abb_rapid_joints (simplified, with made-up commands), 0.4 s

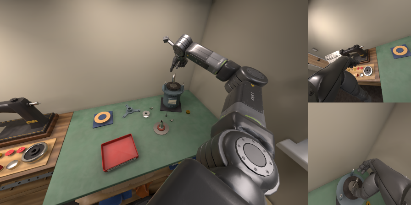R joints 104 82 -89 86 -127 81 -92, 468 -647 352, 35 1 -94, 18 -98 6, 51, tips 15 13 125, 24 79 125, 6 79 125, -10 40 66, -22 39 60. L joints 111 37 -85 95 -103 86 -122, 530 146 418, 0 0 -100, -100 0 0, 96, tips 15 12 123, 21 -106 124, 4 -106 125, -13 -107 122, -28 -104 102. Torso joints 349. Base. Head -44 40. Camera 57 -61 650, 54 -53 -65, -69 -72 1
T_ROB_R: MoveAbsJ [104.4,82.4,-88.6,85.8,-127.2,81.3,-92.5], v10, fine, tool0;
T_ROB_R: g_MoveTo 51.0;
T_ROB_R: Set_thumb [15.1,13.4,124.5];
T_ROB_R: Set_index [23.6,79.4,125.3];
T_ROB_R: Set_middle [5.8,79.4,125.0];
T_ROB_R: Set_ring [-9.8,40.1,65.7];
T_ROB_R: Set_little [-21.5,39.2,59.6];
T_ROB_L: MoveAbsJ [111.1,37.4,-85.2,95.1,-103.4,86.0,-122.4], v10, fine, tool0;
T_ROB_L: g_MoveTo 96.0;
T_ROB_L: Set_thumb [15.0,12.0,123.1];
T_ROB_L: Set_index [21.1,-105.6,124.2];
T_ROB_L: Set_middle [4.0,-106.2,125.3];
T_ROB_L: Set_ring [-12.6,-106.9,121.5];
T_ROB_L: Set_little [-28.1,-104.4,102.2];
Set_torso [349.1];
Set_base [0.0,0.0,0.0];
Set_head [-44.0,40.3];

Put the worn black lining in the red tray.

T_ROB_R: MoveAbsJ [101.7,80.1,-89.6,78.8,-128.6,76.8,-88.8], v100, fine, tool0;
T_ROB_R: Set_thumb [15.1,13.5,124.6];
T_ROB_R: Set_index [23.6,79.1,125.2];
T_ROB_R: Set_ring [-9.9,40.3,65.4];
T_ROB_R: Set_little [-21.3,39.2,59.7];
T_ROB_L: MoveAbsJ [111.1,37.5,-85.1,95.1,-103.4,86.0,-122.5], v10, fine, tool0;
Set_base [-0.1,0.0,0.0];
